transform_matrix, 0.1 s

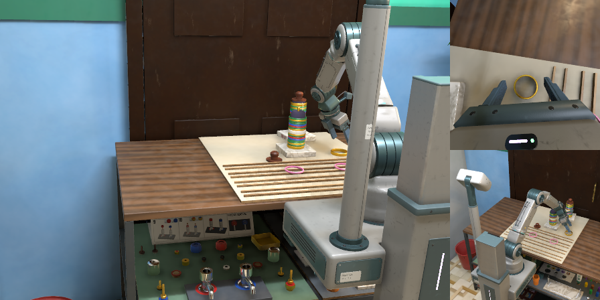R 652 -188 71, 14 -49 -86, -96 -26 0, 80. Base. Camera -997 682 599, 92 -23 -31, -23 -97 3
matrix: 0.225 -0.965 0.136 0.652 -0.832 -0.263 -0.489 -0.188 0.507 -0.003 -0.862 0.071; gripper: 0.080
base: 0.000 0.000 0.000

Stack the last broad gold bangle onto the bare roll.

matrix: 0.226 -0.964 0.137 0.652 -0.831 -0.264 -0.489 -0.187 0.508 -0.003 -0.861 0.064
